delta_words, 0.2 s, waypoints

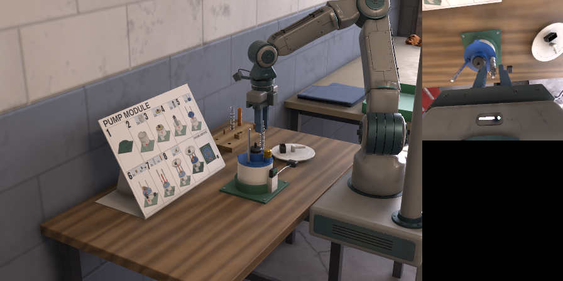R 147 620 1651, 1 100 0, 55 -1 84, 27. Base. Camera 808, 0 37 93, 100 1 0

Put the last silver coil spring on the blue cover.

R left 2 up 27 away 4 B500500500
